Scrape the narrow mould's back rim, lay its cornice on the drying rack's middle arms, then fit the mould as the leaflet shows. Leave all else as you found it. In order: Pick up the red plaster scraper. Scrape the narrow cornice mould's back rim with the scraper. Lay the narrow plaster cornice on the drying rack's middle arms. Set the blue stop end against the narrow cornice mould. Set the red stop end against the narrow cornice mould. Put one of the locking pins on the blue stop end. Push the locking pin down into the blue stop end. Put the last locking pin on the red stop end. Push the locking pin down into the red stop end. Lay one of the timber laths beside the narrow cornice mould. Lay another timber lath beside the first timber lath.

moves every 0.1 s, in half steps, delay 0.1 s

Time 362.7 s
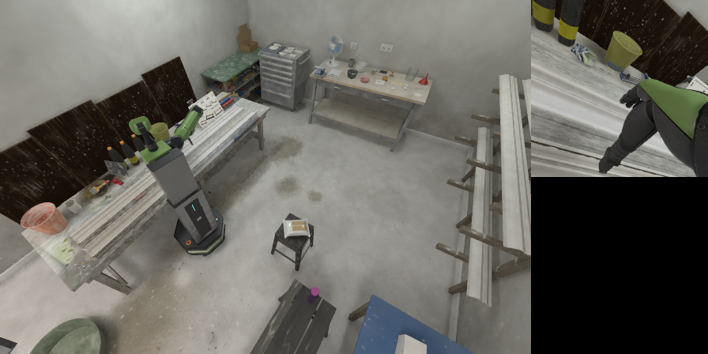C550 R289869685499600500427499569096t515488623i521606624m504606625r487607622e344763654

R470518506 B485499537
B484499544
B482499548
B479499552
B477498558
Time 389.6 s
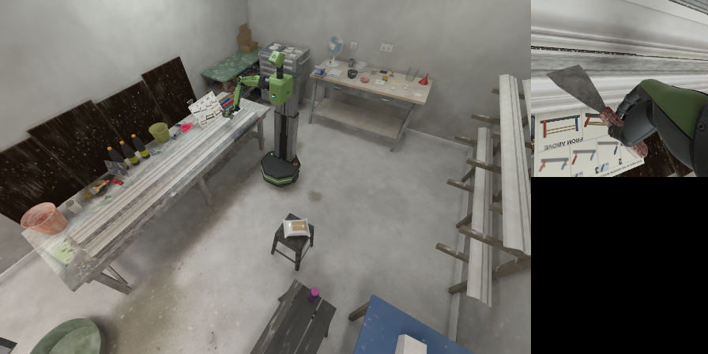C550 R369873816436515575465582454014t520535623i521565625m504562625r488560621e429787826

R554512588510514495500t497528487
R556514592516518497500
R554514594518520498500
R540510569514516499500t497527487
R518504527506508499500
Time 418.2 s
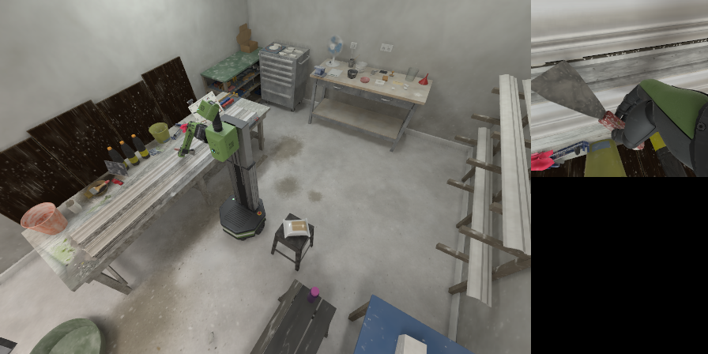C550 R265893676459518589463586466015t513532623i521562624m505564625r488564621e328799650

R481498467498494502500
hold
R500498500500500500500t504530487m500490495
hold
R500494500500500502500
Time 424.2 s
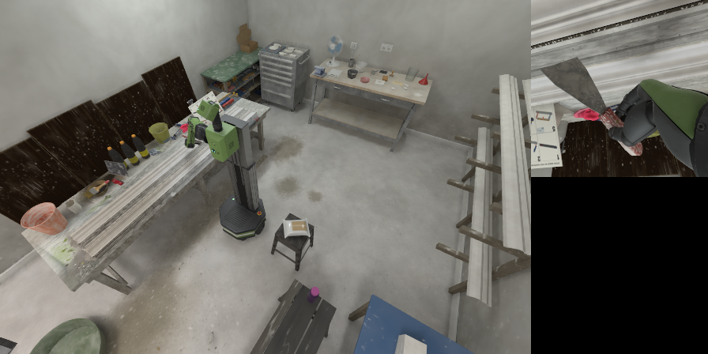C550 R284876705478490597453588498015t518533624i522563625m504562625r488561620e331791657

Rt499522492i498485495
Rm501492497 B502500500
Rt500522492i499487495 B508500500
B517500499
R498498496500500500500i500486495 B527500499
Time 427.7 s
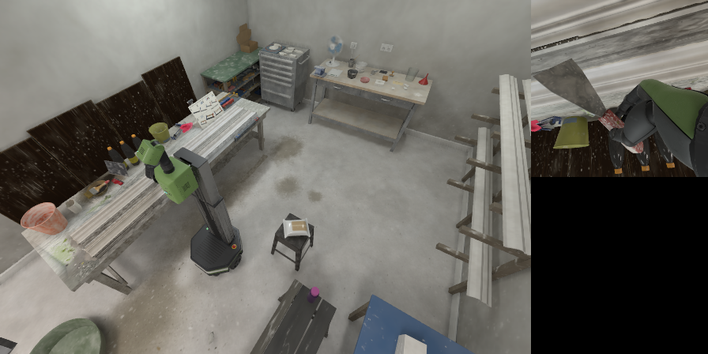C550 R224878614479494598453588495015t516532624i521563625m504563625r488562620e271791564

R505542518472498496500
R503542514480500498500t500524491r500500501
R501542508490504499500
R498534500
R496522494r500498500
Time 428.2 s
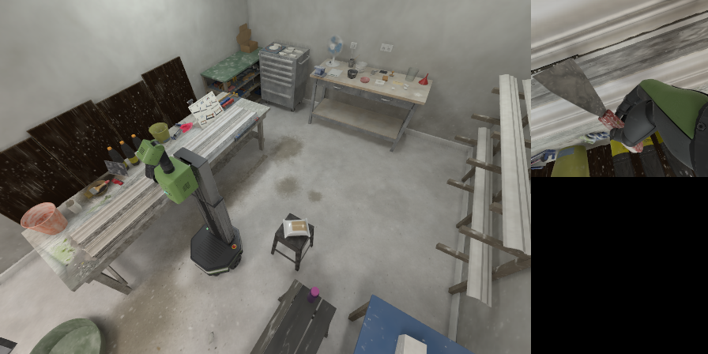C550 R224891618479514597455587478016t515532624i521562625m504563625r488562621e275797563

R495512482498498500500
R492506471498496500500t505523492i500488496m500492497r500497499
R487502463498494500500t506523492i500490496
R480500457500494500500t506522492i500491497
R474498456500494500500t507521493i500492497m500493497r500498500
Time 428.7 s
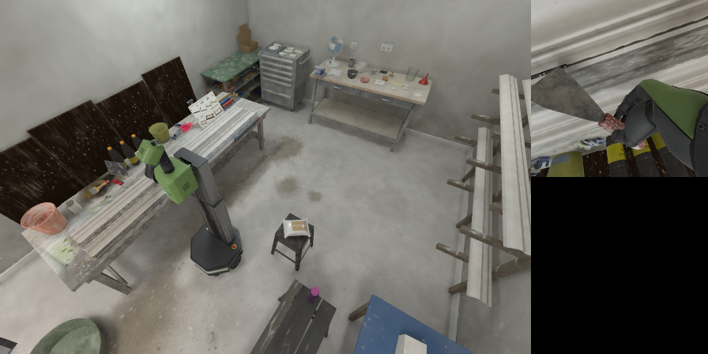C550 R221894613477515596456587476016t511531624i521560625m504563625r488564621e274800561

R472500454498492500500t507520493
R470500452498492500500i499493497
R470500448498492500500
R469498444498490500500t507522492i499491497r500497499
R467500443498490500500t507524491i499490496m500492496
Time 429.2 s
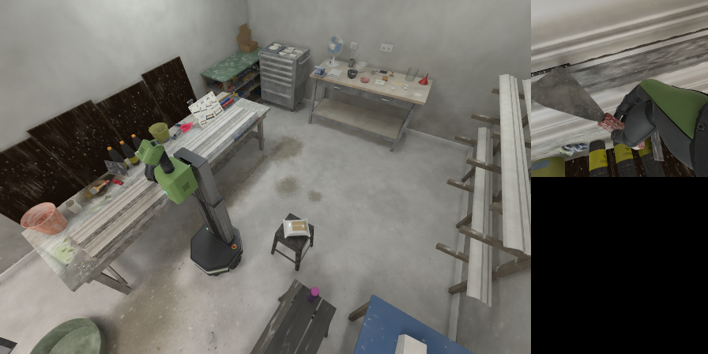C550 R213894600470516594459587472016t512531624i521561625m504563625r488563621e271800560

R467500445498492500500t508526490i499489496m500491496
R467498445498492500500
R467498445498490500500t508528489i500489496
R467498445498490500500
R469498446498490500500t508527489
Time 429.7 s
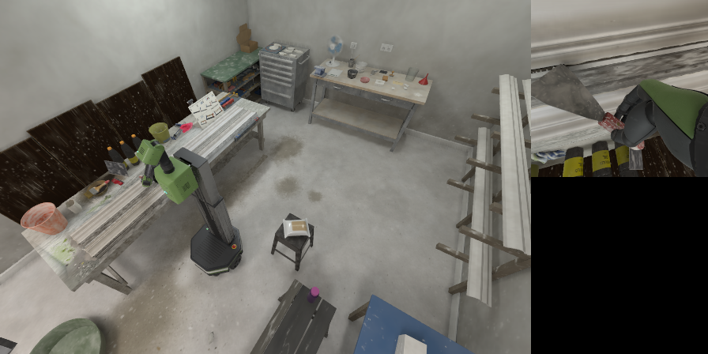C550 R204895584461518590463587467016t513531624i521560624m504563625r488563621e268801557

R467498445496490500500
R467498445496490500500
R467498445496490500500t509526490
R467498445498492500500
R467496445498492500500
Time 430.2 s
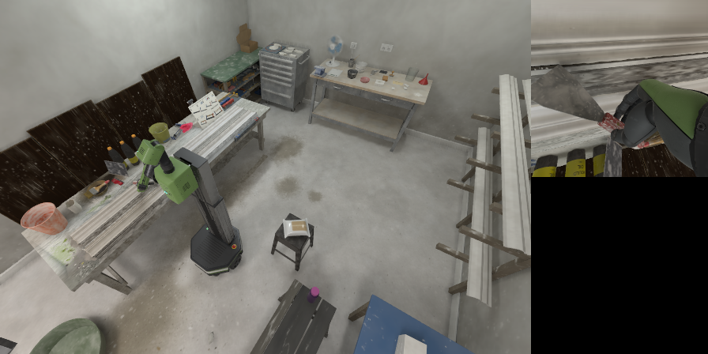C550 R196895569452520585467586461016t513531624i522560624m504563625r488564621e265804554

R467496445496490500500i499490497
R467496445496490500500t509525491i499491497
R467496445496490500500
R467496447496490500500t509524491m500492497
R467496445496488500500
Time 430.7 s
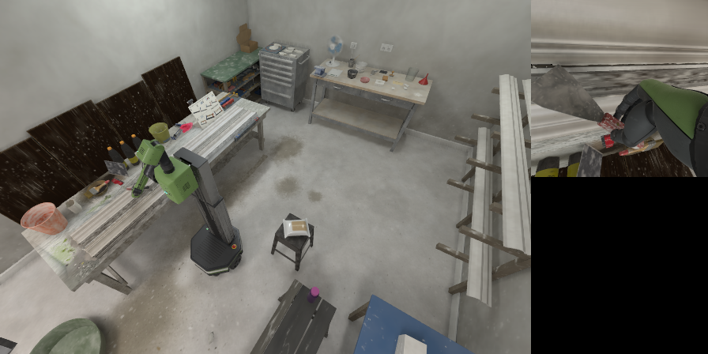C550 R188895554444522580471585456016t514531624i522560625m504563625r488564621e263809549

R469496444496488500500i499492497
R467494445496490502500
R469496446496490502500
R469496446496488502500
R470496448496490500500
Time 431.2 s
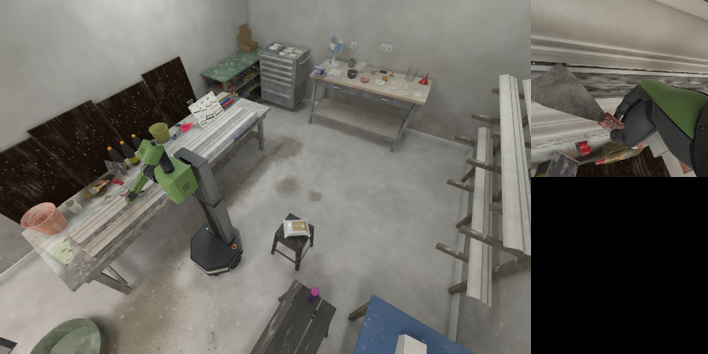C550 R179895538435524572477584451016t514531624i522560624m504563625r488563621e261814543

R469494446496490502500
R469496446496490502500t508526490i499490497m501492497
R469496446496490502500
R472496448498490502500
R471494446498490502500
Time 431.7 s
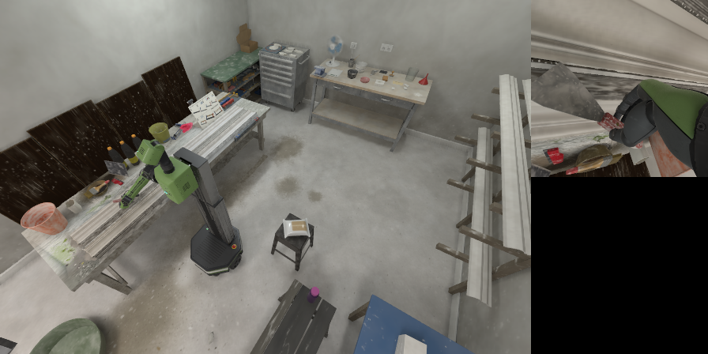C550 R171895523428526565482583447016t516531624i522560625m504563625r488563621e259820534

R470494448496490502500
R470496448496492502500t507525491i499491497
R474496454496492502500
R486496471t505523491
R495498490
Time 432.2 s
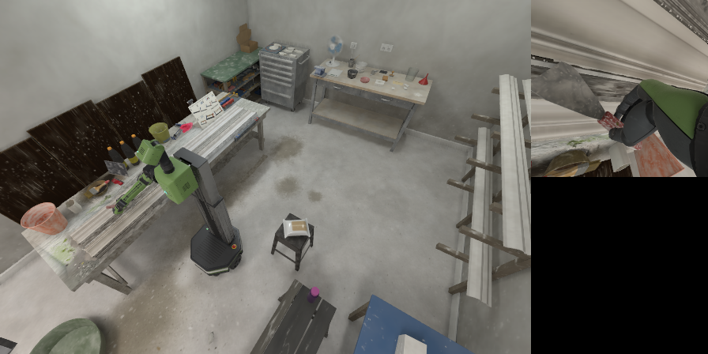C550 R164894508423527557486581444016t517531624i521561625m504563625r488562621e257824524

hold
Rt505522492i499491497m500492497
R500492504
R503468510502504504500
R505444518504508506500
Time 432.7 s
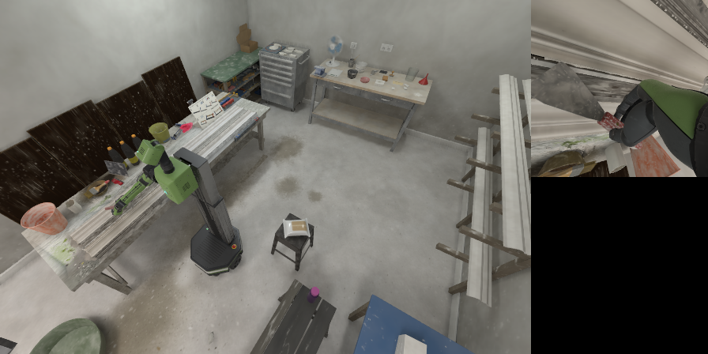C550 R163894507422526557486581443016t516531624i521561625m504564625r487563621e257824524

R512442527505510508500
R519454537506510505500t501522492i499486496r500499500
R523460538506508505500i499484495
R527460540506508505500t499522492
R537470553504510506500t498521492r500499500
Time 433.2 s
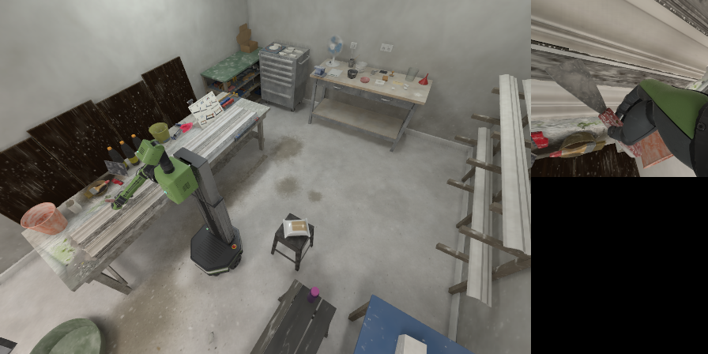C550 R167881515425520564478583449015t521534624i520564626m504562625r488560621e255815536

R544484571504510504500
R547494578504510502500t498519493i500485495
R547498580504510500500
R547500580504512500500t497518493i500486495
R549502580504514500500
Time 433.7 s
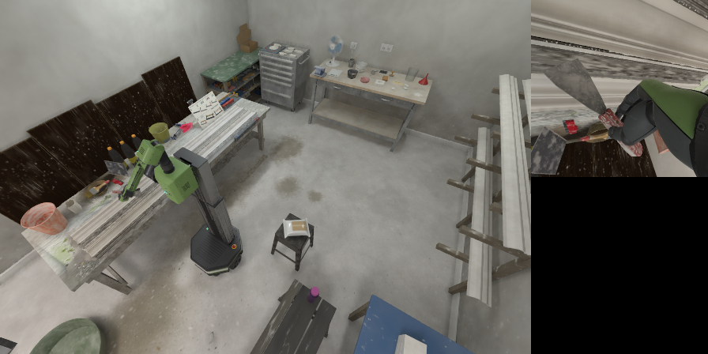C550 R179876534431515570472584454015t519533624i521564626m504563625r488559620e254798549

R549504580502514500500i500487496
R547504580502514500500t498521492i500487496r500499500
R547502580504514500500t499523491i500486495
R547502580506516499500
R547504580508516499500t498522491m501492496
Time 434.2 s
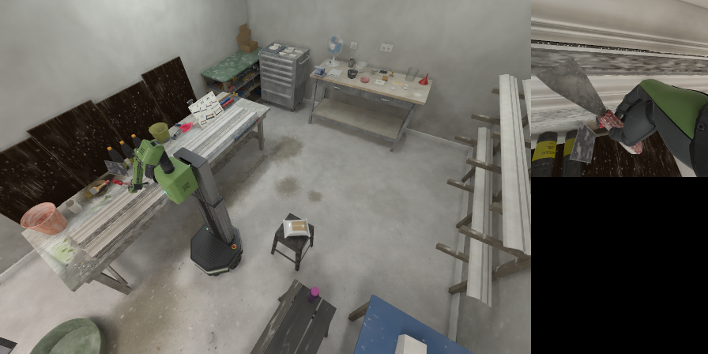C550 R192876557440513579467586460015t517533624i522563625m504563625r488559621e252784554

R545504577508516499500t498522492i499487496
R530502546
R511502515t498523491i499486495r500497499
hold
hold
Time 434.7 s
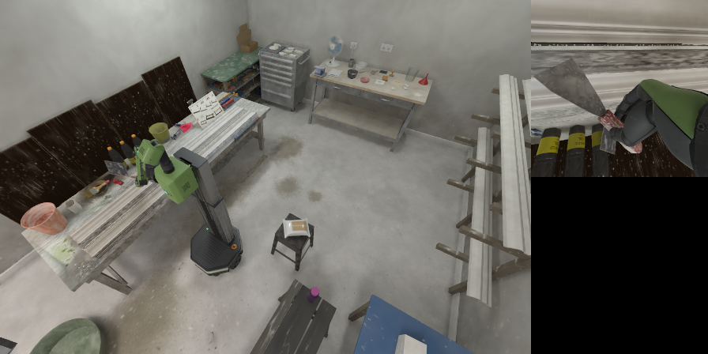C550 R200877572448510585463587468015t517532624i522563625m505563625r487560621e254782556

hold
R502498500502500500500
R511500517506504499500
R532504549512512499500
R546506574514516499500
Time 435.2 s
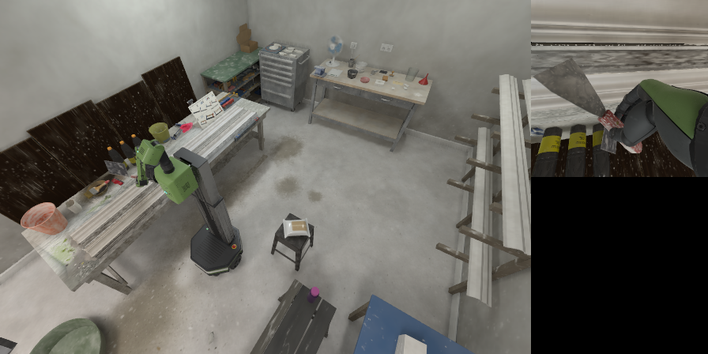C550 R201877574449508586463588470015t517532624i522562625m505563625r487560621e255783557

R549504580514518499500
R549504580514518499500
R549502580512518499500
R547502580510516499500
R549502582508516499500
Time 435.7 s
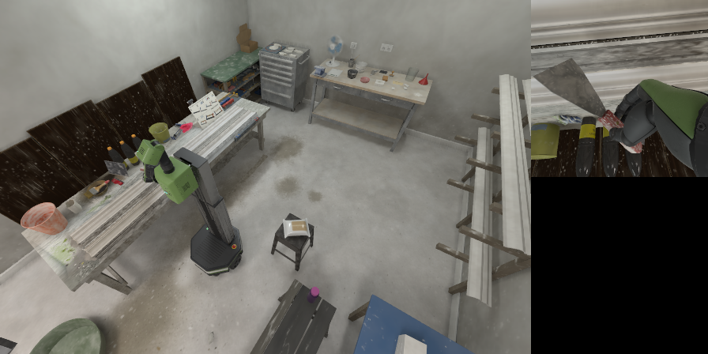C550 R214878596464497593461591488015t517532624i522562625m505563625r487560621e265788562

R539502563506514501500t497523491i499487495r501497499
R518500529
hold
hold
Rt498525490i499486495m500491496
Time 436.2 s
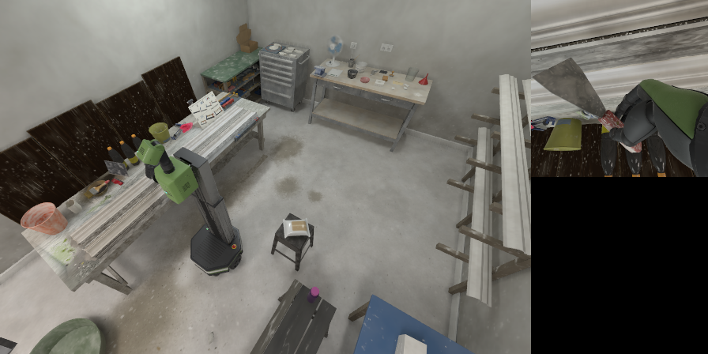C550 R222878609473493596459591496015t516532624i522562625m505563625r488560621e270790564

hold
hold
hold
R500500498
hold
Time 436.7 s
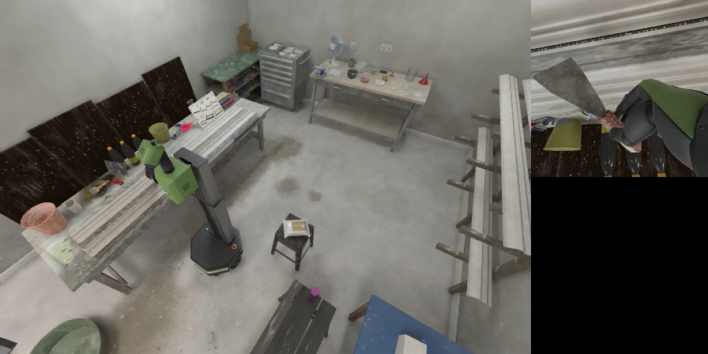C550 R222878609473493596459591495015t516532624i522562625m505563625r488560621e270790564

hold
hold
B505500500
B513500500
B523500500
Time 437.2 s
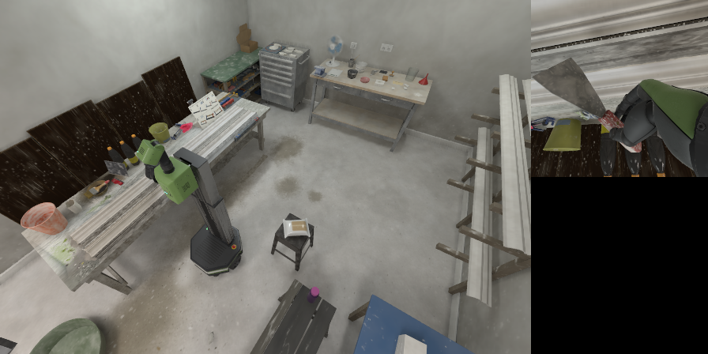C550 R221878608473493596459591495015t516532624i522562625m505563625r488560621e269791563

B533500501
B541500501
B548500501
B554500501
B560500501
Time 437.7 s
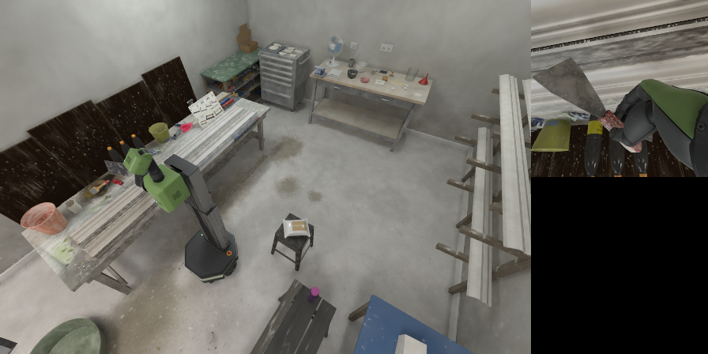C550 R209878589472493596459591495015t516532624i522562625m505563625r488560621e259791547

B563500501
Rt497524490 B567500501
B568500501
B568500501
B567500502
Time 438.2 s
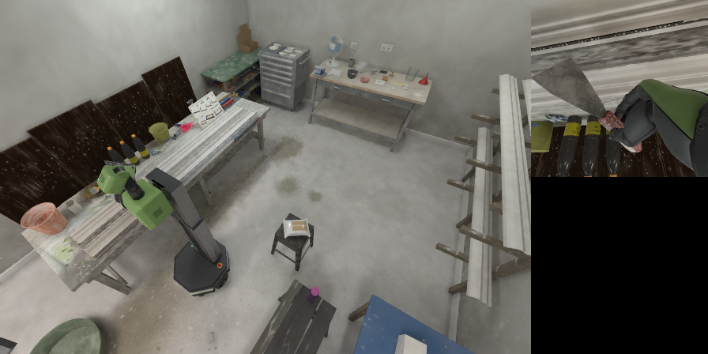C550 R189878559472493596459591495015t516532624i522562625m505563625r488560621e239791518

B564500501
Rt498526490 B559500501
B553500501
B547500500
B540500500
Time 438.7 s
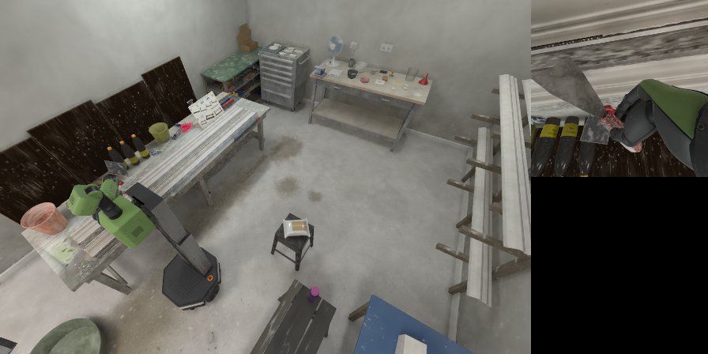C550 R170878531472493596459591495015t516532624i522562625m505563625r488560621e220791489

B532500500
Rt497524490 B523500500
B513500500
hold
hold
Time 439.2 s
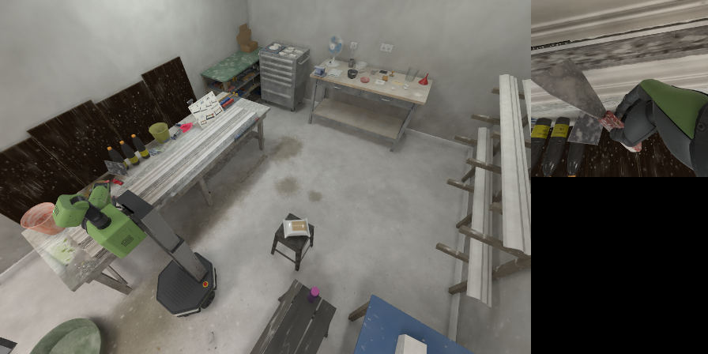C550 R162878520472492596460591495015t515532624i522562625m505563625r488561621e211791476

hold
hold
hold
hold
hold
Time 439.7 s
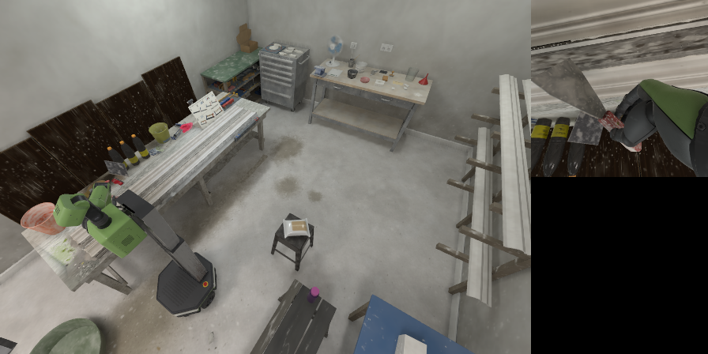C550 R163878520472493596459591495015t515532624i522562625m505563625r488561621e211791476

R510500523497506506500
R520502546495514510500
R527502554495516512500t499525490r501495498
R524504550493514513500
R517512541487510511500
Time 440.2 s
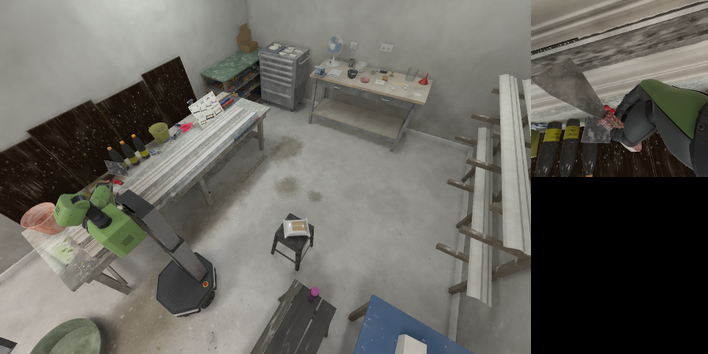C550 R167879530481494598452588496015t515532624i522562625m505563625r488561621e213791477

R511522531481508510500
R508524525479508508500
R508526521479506508500
R505532516484506505500
R503538510492506503500
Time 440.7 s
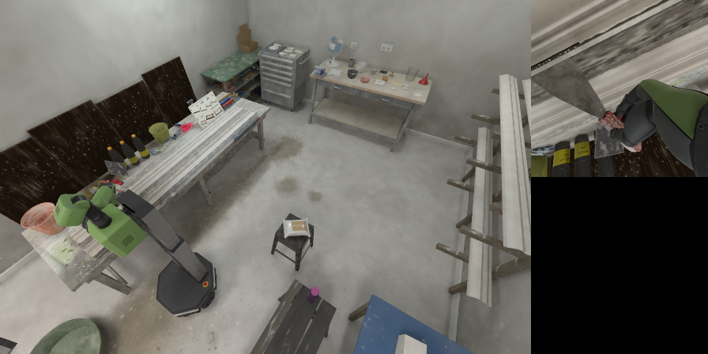C550 R170886538489511599445582485015t516532624i522562625m505563625r488561621e216794477

R500532502498506500500
R496522494
R488510481498498500500t500525490i498488496r500495498
R485504469498496500500
R481500463500494500500t503526491i499490497r500495498
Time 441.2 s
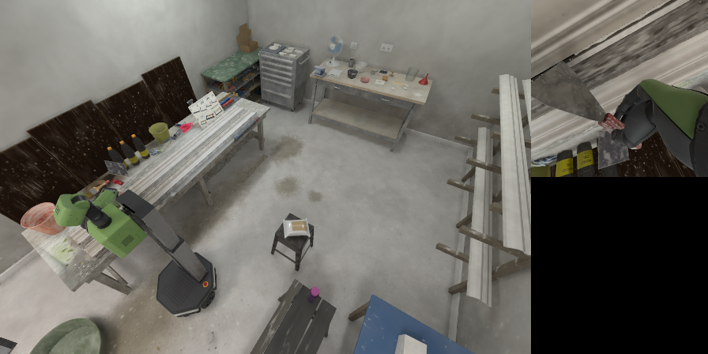C550 R169893536491513599444582484016t512531624i521560625m505563625r488562621e218803473

R477500462500494500500
R474500458500494500500t505525491i500491497
R472500454500492500500t505524491m500492497r500495498
R468500451498490500500t504522492i500492497
R465500447498490500500r500497499
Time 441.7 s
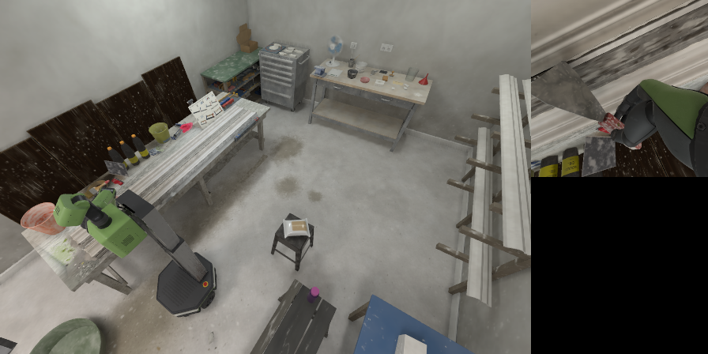C550 R162893525485514598446582480016t513531624i521561625m504563625r488561621e215801473

R465500445498490500500t504521493
R463500443498490500500m500491496r500501501
R465500443500490498500t505522492i499491497
R465500445500488498500
R465498445498490500500
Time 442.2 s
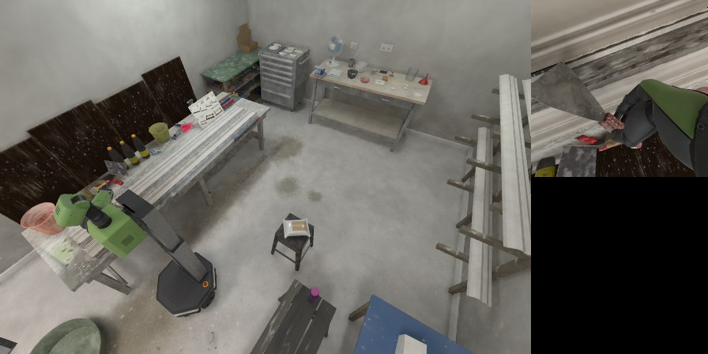C550 R152893509475515596450582474016t513532624i521561625m504564625r488559620e211801471

R465498445498490500500t506524491i499490496m500490496r500500501
R463500443498488498500i499489496
R465500443496488498500t506525491
R465500443496488498500t506526490m500489495r500499500
R465500445498488498500t507526490i499488496
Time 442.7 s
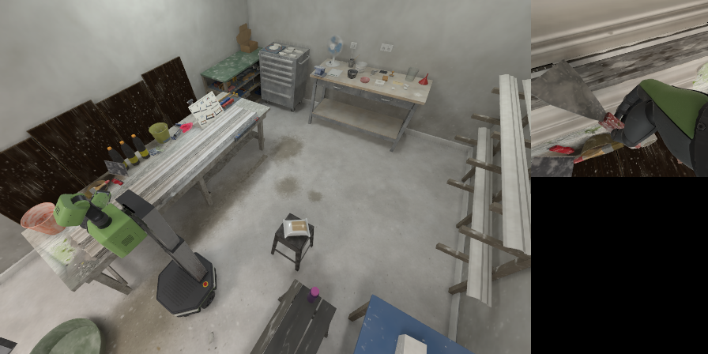C550 R142894494465518592454582466016t514532624i521561625m504564625r488558621e208803468

R465500445498488498500t507525490
R465498443496488500500i499489496
R465498443496488500500
R465498443496486498500
R467500443496486498500
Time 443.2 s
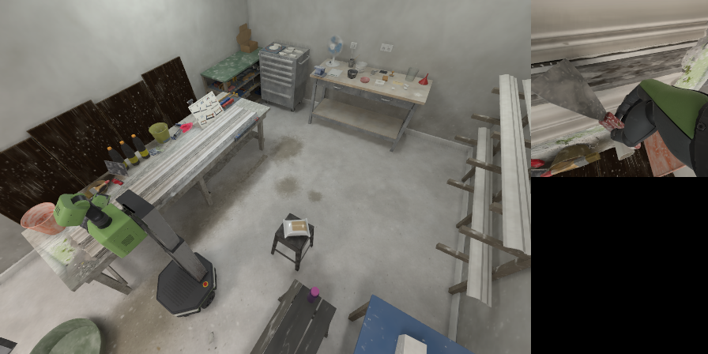C550 R133894478454521587460582459016t514532624i520561625m504564625r488557620e205806464

R465498441496486498500
R467498441496484498500
R467498441496484498500
R467498441498484498500
R465496439498482500500t507524491i500490497m501490496r500501501
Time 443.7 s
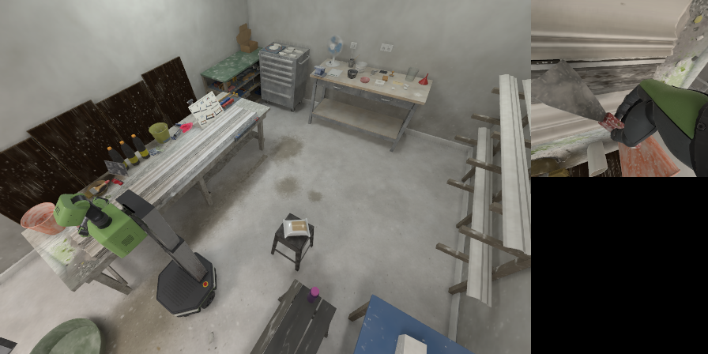C550 R124895461442525578469581451016t514532624i520561625m504564625r488557620e203810459

R467496441496482500500
R469496440496482500500
R471496442496484500500
R471496440496484502500
R469496440498484502500t507523491r500499500
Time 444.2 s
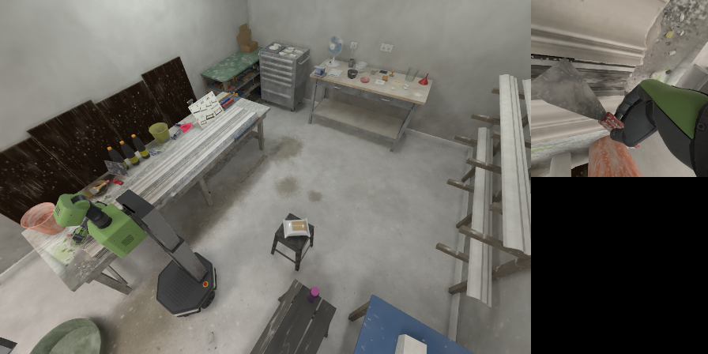C550 R115895444431527567478580444016t515532624i521561625m505564625r488558621e201815453

R471496442498486502500
R471494442498486502500
R474494448498488502500
R483496467
R493498491498498502500r500499500
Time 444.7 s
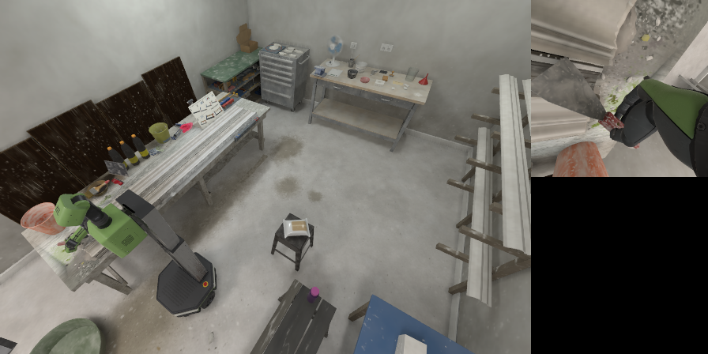C550 R108894428423527557484579441016t515532624i521561625m505564625r488557621e200820445

hold
R498496502
hold
hold
R496496500
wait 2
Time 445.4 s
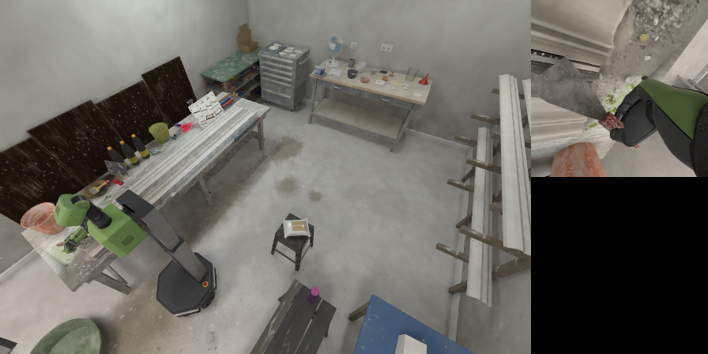C550 R107894428422527557484579441016t515532624i521561625m505564625r488556621e199820444

hold
R486494477498496502500
R474494454498490502500
R471496444498490502500
R474496448498490502500
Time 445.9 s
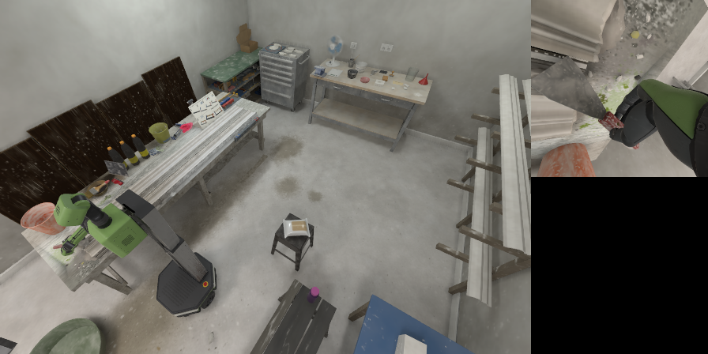C550 R104894421419527553486578439016t516532624i521561625m505564625r488556621e199822440

R481494469
hold
hold
hold
hold
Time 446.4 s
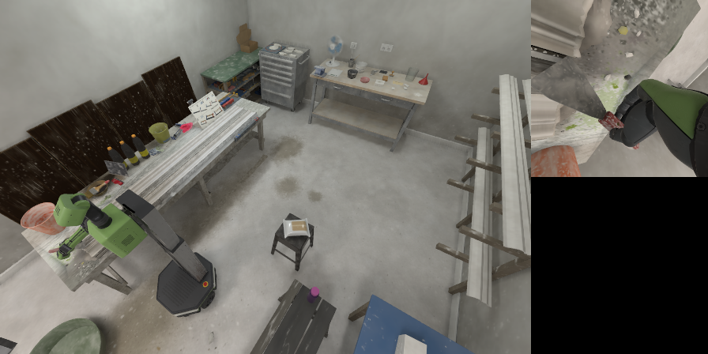C550 R101893416417526550487578439016t516532624i521562625m505564625r488556621e197824435

R503470508500504502500
R505444516502510506500
R510442529502512506500
R517454541504512504500t500522492i500486495
R522460542504512504500
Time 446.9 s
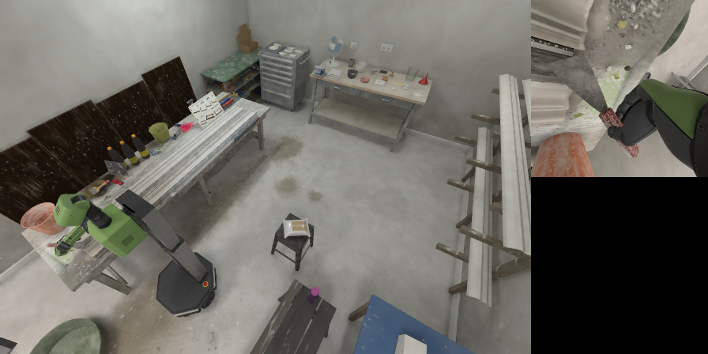C550 R103884421420523556481578441015t521533624i521564626m505562625r488555621e196819442

R526462542504512504500
R533472557504514504500t498522492i499485495
R540486573504516502500
R545494581504516502500
R545498581504516502500t498521492m500492497
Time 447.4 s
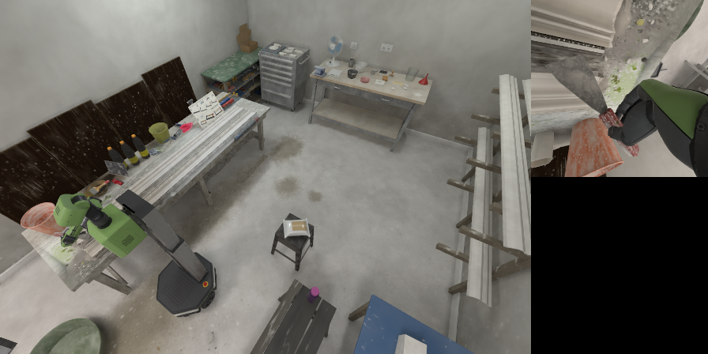C550 R112876437428518567472580447015t520533624i521563625m505562625r488555621e195805456

R547500580504516500500
R547500580504516502500
R547500582504518502500t497520492i500486495m500492496
R547502582504518502500
R549504580502516500500
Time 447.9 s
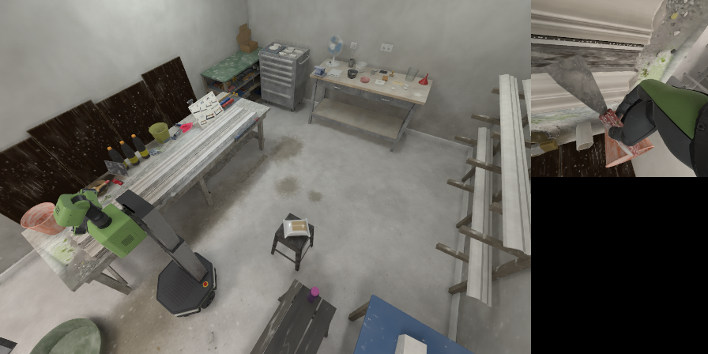C550 R125876460438515577463581455015t518533624i521563625m504563625r488555621e194791464

R549502580504516500500
R549502580506516501500t499524491m500491496
R549502582506518501500t500525490i499486495m500490496
R551502580510518501500
R550504574514516499500t500525490
